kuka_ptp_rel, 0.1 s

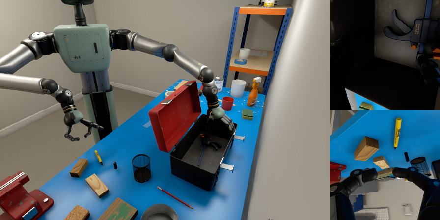R joints 72 39 -91 116 -51 -47 42, 560 -54 111, 58 25 -78, -29 95 9, 23, tips 0 -21 129, 23 102 129, 0 19 130, -23 103 129. L joints 80 50 -96 34 -56 0 120, 670 654 88, 31 21 -93, -67 -64 -37, 116, tips 0 68 145, 23 -66 147, 0 -66 147, -23 -66 147. Torso joints 819. Camera 1376 138 714, -82 24 -51, 28 96 0

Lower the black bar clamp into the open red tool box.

R: PTP_REL {A1 0.01, A2 -0.02, A3 0.00, A4 0.06, A5 -0.07, A6 -0.06, A7 0.08}
R: GRIP(22.8)
L: PTP_REL {A1 -0.01, A2 -0.27, A3 -0.06, A4 -0.61, A5 0.02, A6 0.27, A7 -0.24}
L: GRIP(119.8)
